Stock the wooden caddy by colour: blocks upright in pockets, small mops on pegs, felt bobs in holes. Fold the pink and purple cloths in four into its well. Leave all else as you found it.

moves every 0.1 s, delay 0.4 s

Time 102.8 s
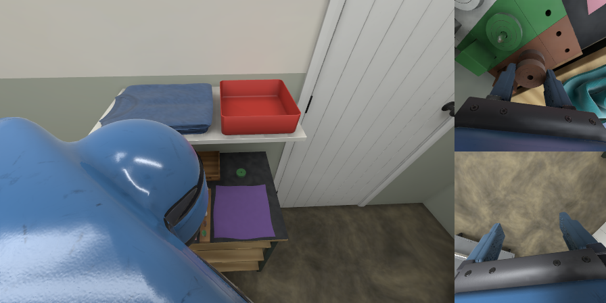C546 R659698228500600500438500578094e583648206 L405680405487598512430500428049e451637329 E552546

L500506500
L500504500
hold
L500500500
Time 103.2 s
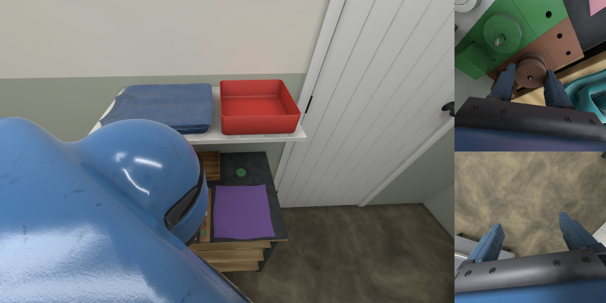C546 R659698228500600500438500578094e583648206 L405682404487598512430500428049e451637329 E552546

hold
hold
L500500500500500500514
L500500500500500500507
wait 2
L500500500500500500496
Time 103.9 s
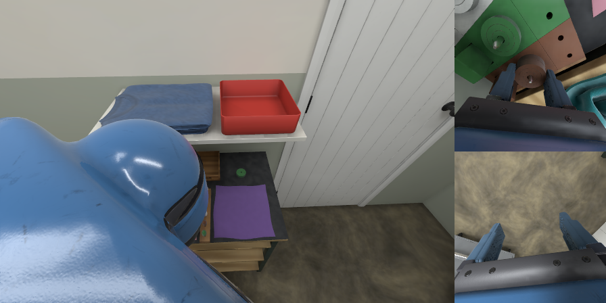C546 R659698228500600500438500578094e583648206 L405684404487598512430500428049e451637328 E552546

hold
hold
hold
L500499500500500500497
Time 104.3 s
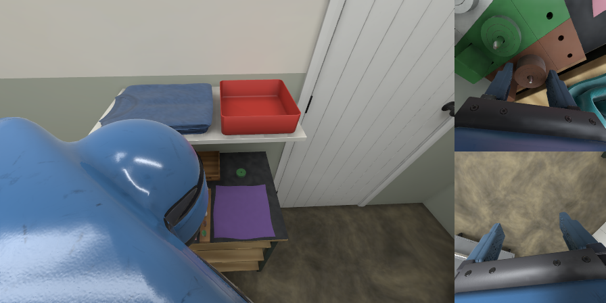C546 R659698228500600500438500578094e583648206 L405684404487598512430500428056e451637328 E552546

hold
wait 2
L500494500
L500489500
L500487500
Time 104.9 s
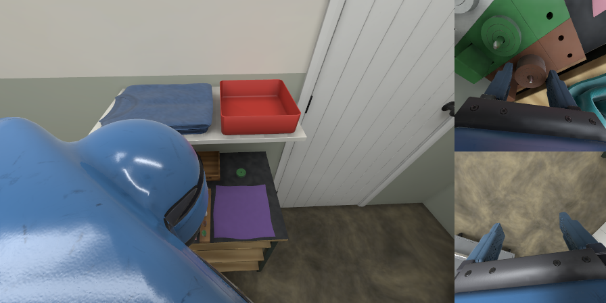C546 R659698228500600500438500578094e583648206 L405684405487598512430500428058e451637328 E552546

L501487499
L505487500
L512488500
L524492500500503500500
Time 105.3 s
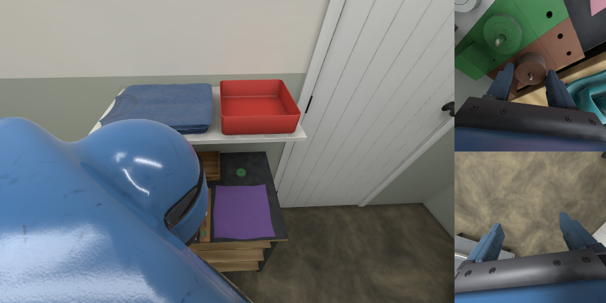C546 R659698228500600500438500578094e583648206 L405681405487598512430500428055e451637329 E552546

L534496500500506500503
L541499500500508500500
L545501500500508500504
L547501500500508499500
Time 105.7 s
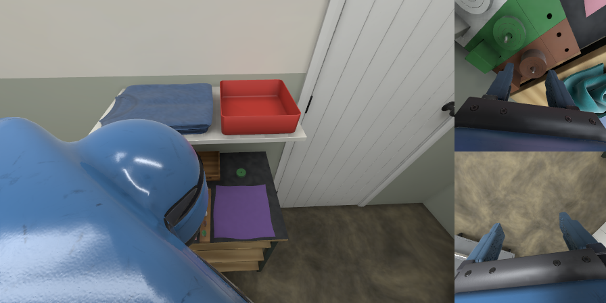C546 R659698229500600500438500578094e583648206 L409675404487598513430500429055e454638328 E552546

L547501500500509499505
L547501500500509500500
L547501500500509500500
L546501500500509499500
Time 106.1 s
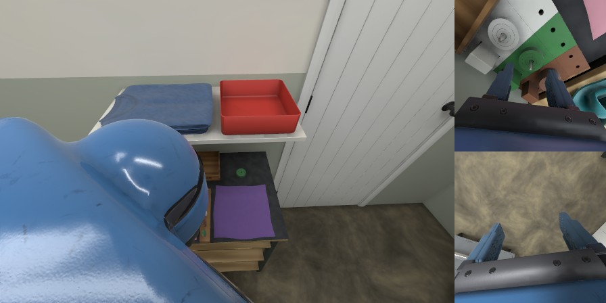C546 R659698228500600500438500578094e583648206 L425675405488598514423500436055e460642326 E552546

L547502499500509499503
L547502499500509500500
L546503498499508500500
L546504498499508500500
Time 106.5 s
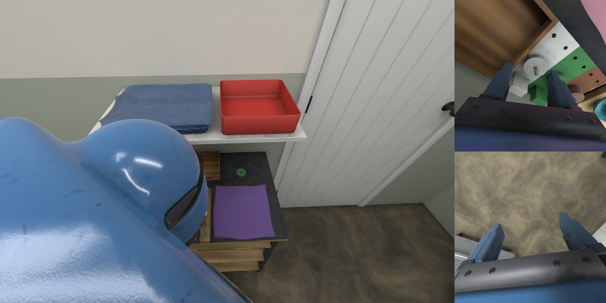C546 R659698228500600500438500578094e583648206 L446675405490598516415500447060e469645322 E552546

L546504497500508499500
L546505496500507499500
L546506495500506500500
L546507495500506500500
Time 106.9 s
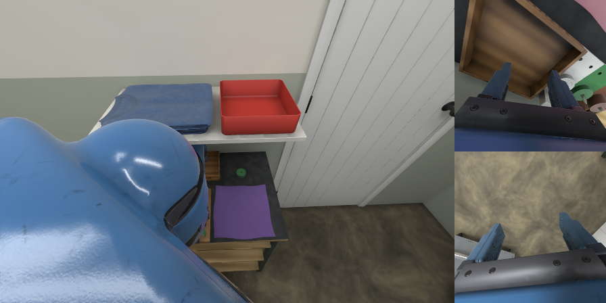C546 R659698228500600500438500578094e583648206 L466676404492598516409500459063e476647320 E552546

L545508495500507499500
L546508494500507499500
L545507494500506500500
L541506495500506500500
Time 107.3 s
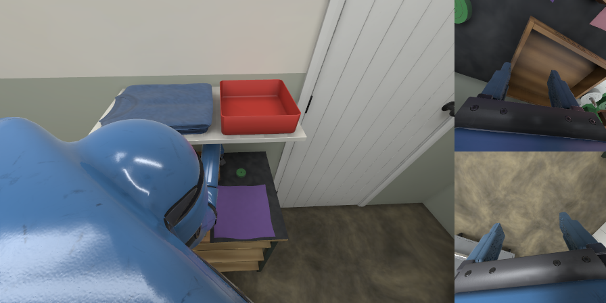C546 R659698228500600500438500578094e583648206 L487679403494598517405499469063e483648318 E552546

L537506496500505499500
L529505497500504499500
L520503497500503499500
L510501498
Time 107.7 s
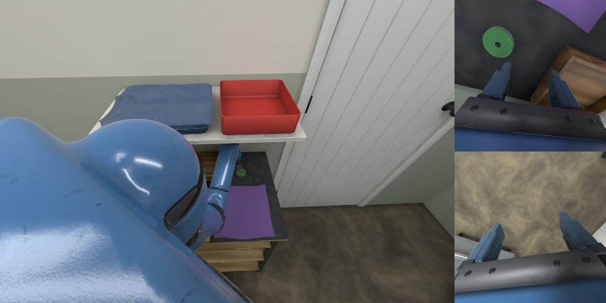C546 R659698228500600500438500578094e583648206 L507682400495598517402499478063e489648316 E552546

L503500499
hold
hold
L500502500
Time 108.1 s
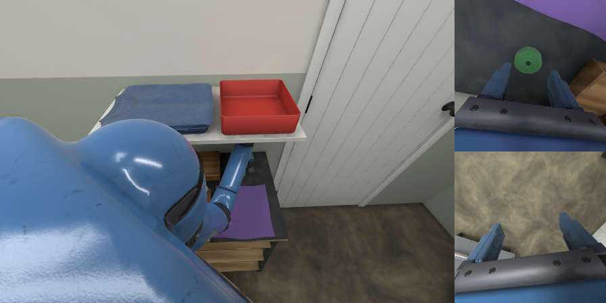C546 R659698228500600500438500578094e583648206 L520684399497598518401500484063e493647317 E552546

L500504500
L500506500
L499507500
L499509500
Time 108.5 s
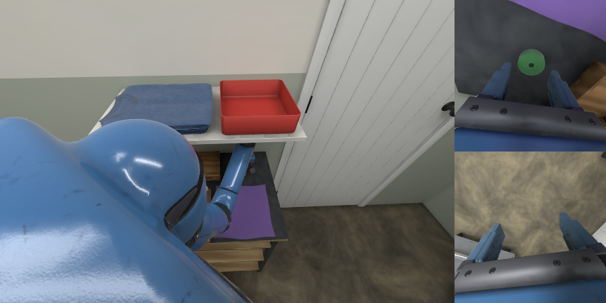C546 R659698228500600500438500578094e583648206 L521685399498598518401500485063e493647316 E552546

L500510500
L500509499
L500508499500501500500
L500506500
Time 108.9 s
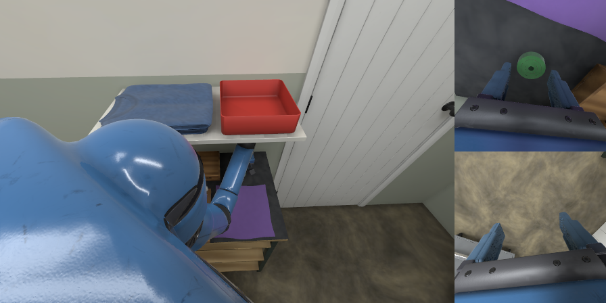C546 R659698228500600500438500578094e583648206 L521688399497598518401500485063e493648316 E552546

L500504500
L500502500
hold
hold
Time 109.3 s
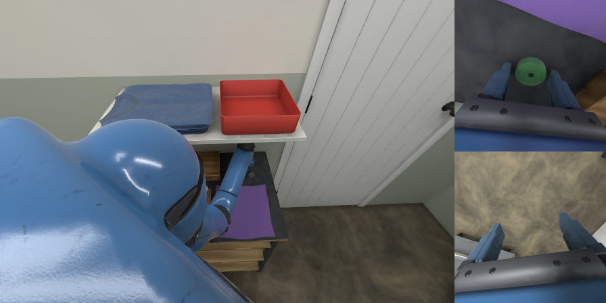C546 R659698228500600500438500578094e583648206 L521692398498598518401500485063e493648315 E552546

L500500500500500500496
hold
L500500500500500500496
hold
L500499500500500500496
hold
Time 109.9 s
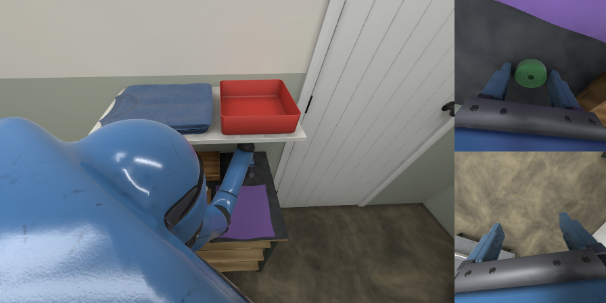C546 R659698228500600500438500578094e583648206 L521693398498598518401500485063e493648315 E552546

L500499500501500500496
hold
L500500499500500500496
hold
hold
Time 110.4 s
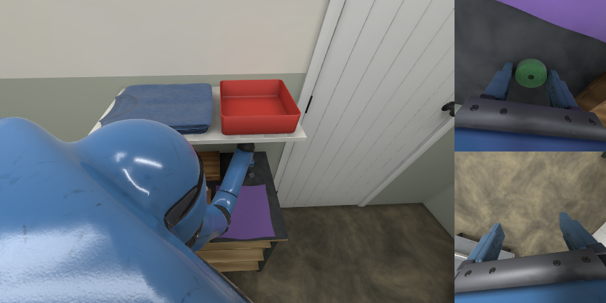C546 R659698228500600500438500578094e583648206 L521692398498598518401500485059e493648315 E552546

L499500500500500500496
L499500500500500500496
L500500500500500500496
hold
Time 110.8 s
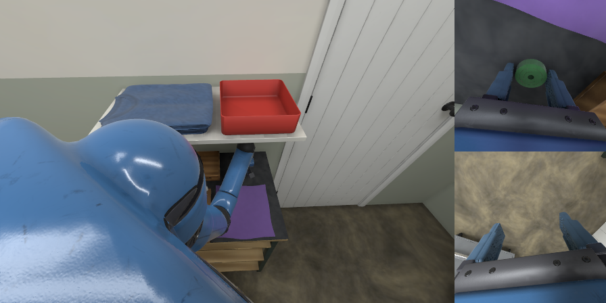C546 R659698229500600500438500578094e583648206 L521692398498598518401500485053e493648315 E552546

L500500500500500500496
L500500500500500500505
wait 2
L500494500
L500486500
L499477500
L495473501500499500500
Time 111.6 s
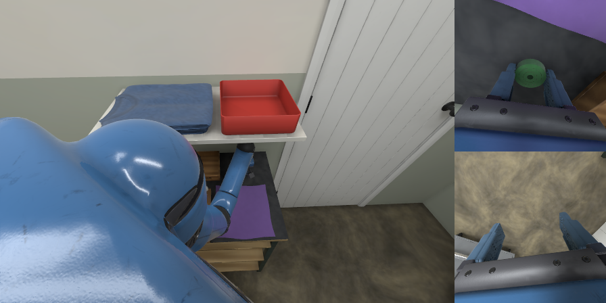C546 R659698229500600500438500578094e583648206 L521692398498598518401500485049e493648315 E552546

L482474503500497500500
L468479505500494500500
L459486507500492500500
L456492507500492501500
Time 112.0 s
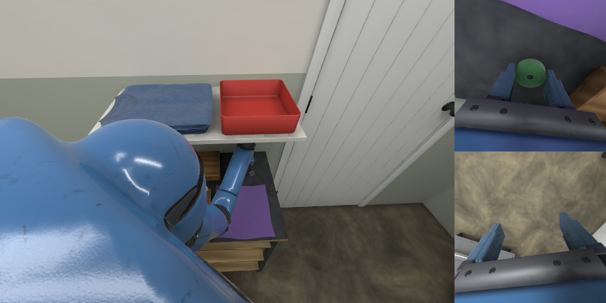C546 R659698228500600500438500578094e583648206 L521687398498598518401500485049e493648315 E552546

L455495507500492501500
L455495507500492500500
L455495506500492500500
L454496505500492501500
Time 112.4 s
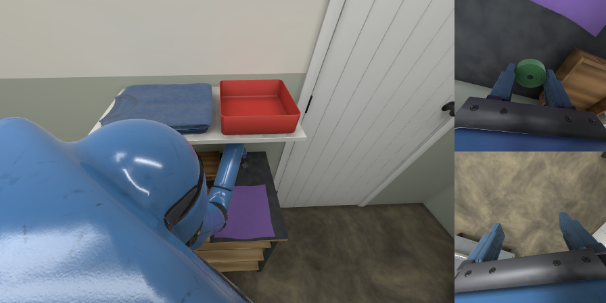C546 R659698229500600500438500578094e583648206 L506677401496598518403501476049e488648318 E552546

L454497504500493501500
L454497503500493500500
L454498503500493500500
L455499502500494501500
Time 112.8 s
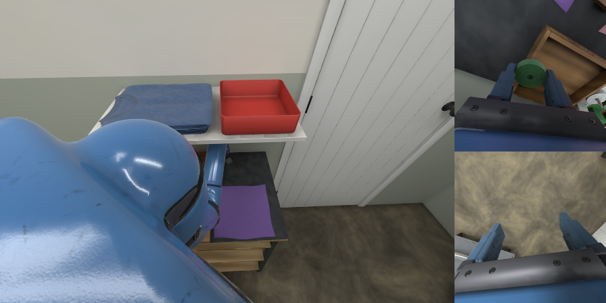C546 R659698228500600500438500578094e583648206 L489676403494598517406501466049e483647319 E552546

L455499501500494501500
L454499501500494500500
L454500501500494500500
L454500501500494500500
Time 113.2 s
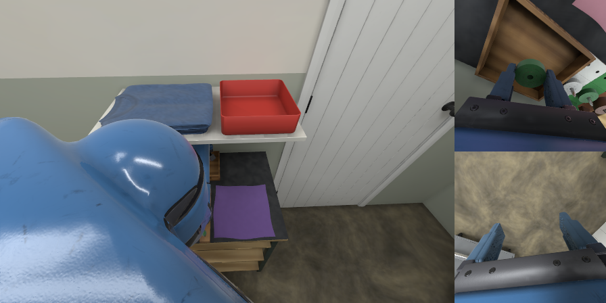C546 R659698228500600500438500578094e583648206 L466675405492598516411500455049e475646321 E552546

L455499500500494501500
L456500500500494501500
L461500500500495500500
L468501500500496500500
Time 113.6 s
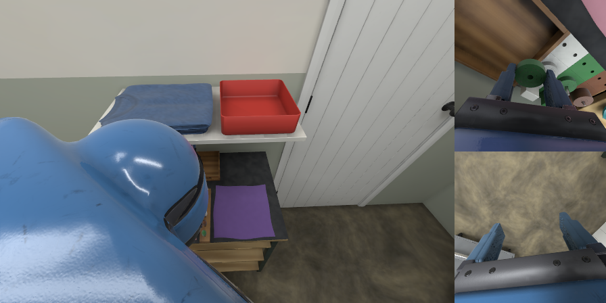C546 R659698228500600500438500578094e583648206 L448675405491598516414500448049e469645323 E552546

L476502500
L483504499
L491502499
hold
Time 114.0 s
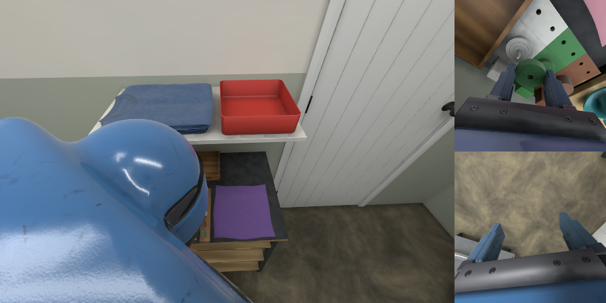C546 R659698228500600500438500578094e583648206 L429675405490598514419500441049e462642326 E552546

hold
hold
L501502500
L501504500
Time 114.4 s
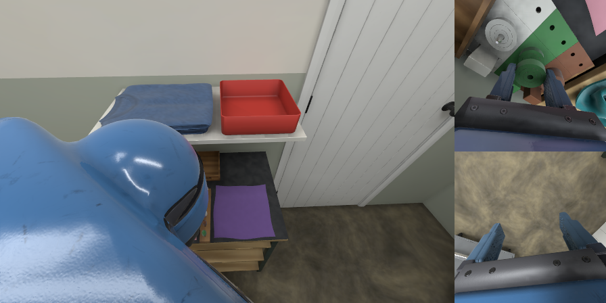C546 R659698228500600500438500578094e583648206 L421676405489598514420500440049e458641326 E552546

L500504500
L500504500
L500505500
L500505500
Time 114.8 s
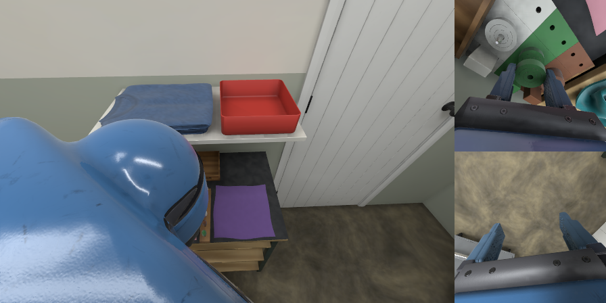C546 R659698228500600500438500578094e583648206 L422677405489598514420500440049e459641326 E552546

L500504500
L500504500
L500504500
L500505500
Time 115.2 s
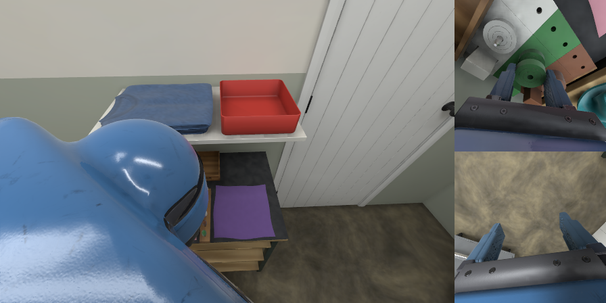C546 R659698228500600500438500578094e583648206 L422679405489598514420500440049e459641326 E552546

L500506499
L500506499
L500505500
L500504500
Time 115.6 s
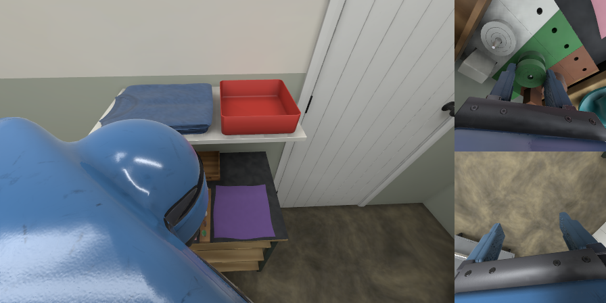C546 R659698228500600500438500578094e583648206 L422681405489598514420500440049e459642326 E552546

hold
hold
hold
L499500500500500500515
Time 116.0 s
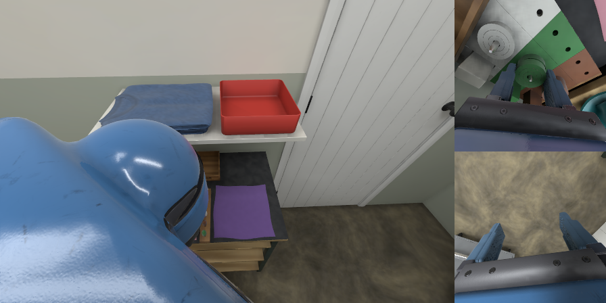C546 R659698228500600500438500578094e583648206 L422683405489598514420500440049e459642325 E552546

L499500500500500500507
L500500500
hold
L500500500500500500496
hold
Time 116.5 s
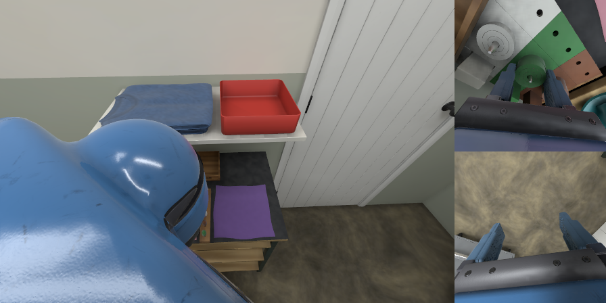C546 R659698228500600500438500578094e583648206 L421683405489598514420500440057e459642325 E552546

hold
hold
L500499500500500500496
hold
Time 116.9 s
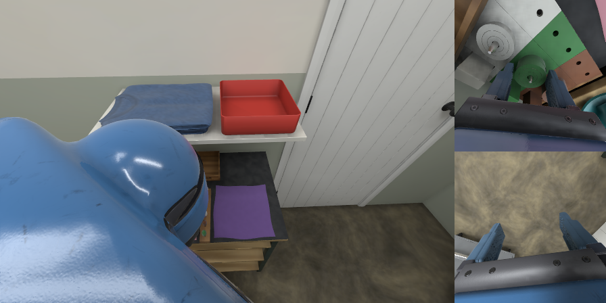C546 R659698228500600500438500578094e583648206 L422684405489598514420500440056e459642325 E552546

L500500500
hold
hold
L500493500
L500486500
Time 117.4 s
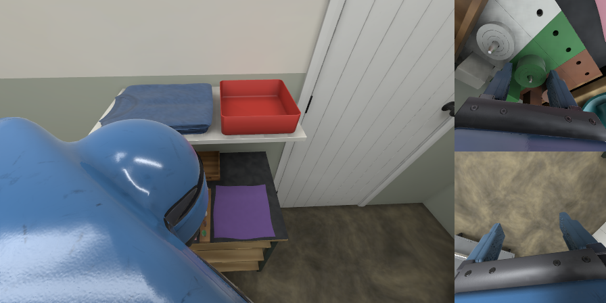C546 R659698228500600500438500578094e583648206 L422683405489598514420500440059e459642325 E552546

L500483500
L501484498
L503487494
L506491488500500500496
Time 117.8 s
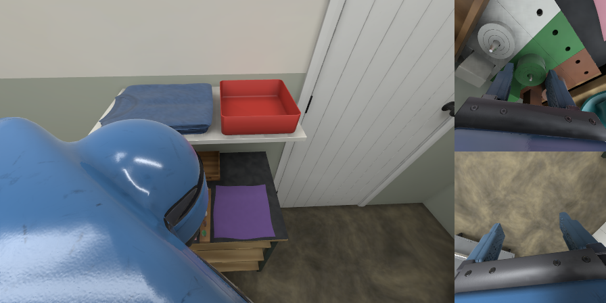C546 R659698228500600500438500578094e583648206 L422682405489598515420500440056e459642325 E552546

L513494482501503501500
L521496478502506501496
L528498474503508501496
L531499473503510502500
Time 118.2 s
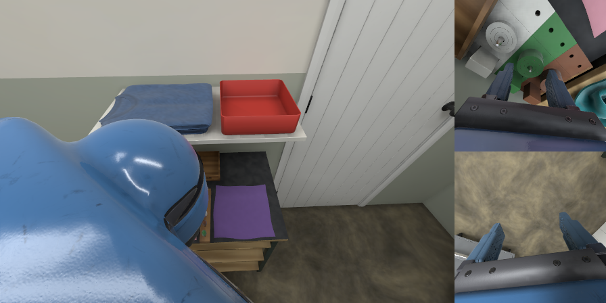C546 R659698228500600500438500578094e583648206 L423675403489598515420500440056e459642325 E552546

L531499472503510502496
L531499473503510502500
L529500475503509501496
L526500478502508501500
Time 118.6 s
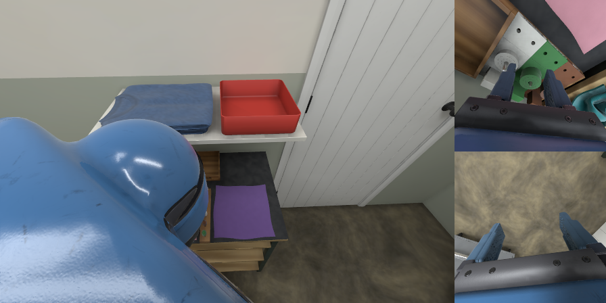C546 R659698228500600500438500578094e583648206 L433674393489597520415501448048e465648316 E552546

L521499482502506501496
L515499488501505500500
L507500494
L502501498500501500500
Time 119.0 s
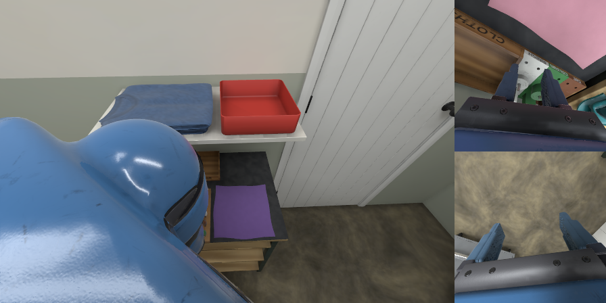C546 R659698229500600500438500578094e583648206 L446673382489596526408500460040e472654301 E552546

hold
hold
L499500500500500500497
R500497500
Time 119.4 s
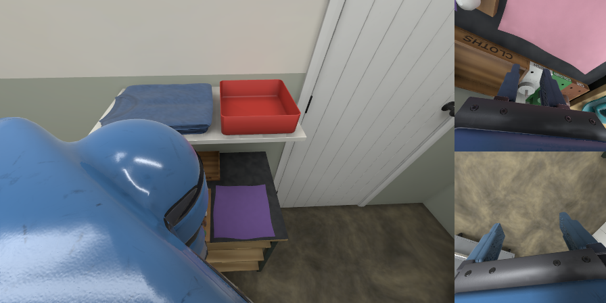C546 R659698229500600500438500578094e583648207 L451673377490596528406500466036e475655294 E552546

R500492500e500492500 L500500500e501493496
R500488500e500486500 Le502487494
R500486499e500484500 Le502485493
R499487499e500487500 Le502487494
R500490500e500490500 L500499500e501490496
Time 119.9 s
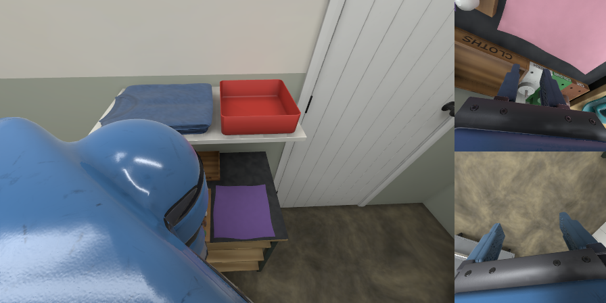C546 R659697229500600500438500578094e583647206 L451673377490595528406500466034e475654293 E552546

R500495500e500495500 L500499500e501495498
hold
hold
R500499500
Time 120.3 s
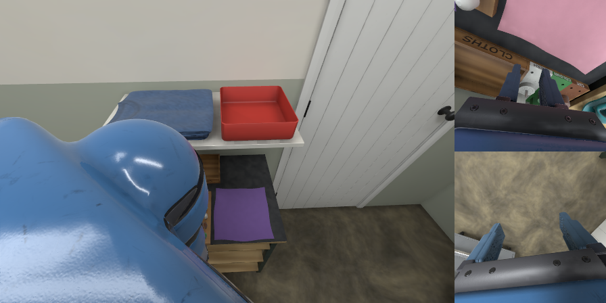C546 R656698225500600500438500578094e579647203 L448680374490596528406500466033e473655287 E552546

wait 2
L501500500
B500500501
L502500501 B500500502
L504499501 B500500503
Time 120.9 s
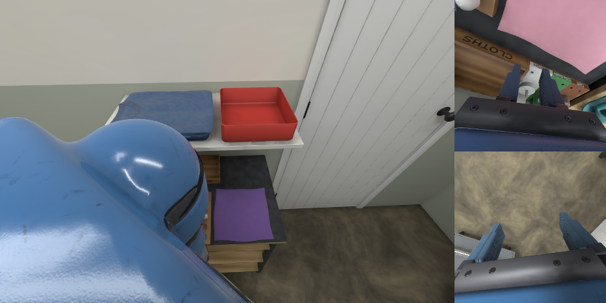C545 R654695229500600500438500579094e578645208 L448678380490595528406500467033e472653292 E552546

L505499501500501500500 B500500504
L505500502 B500500505
L506500502500501500500 B500500506
L508500502500502500500 B500500507
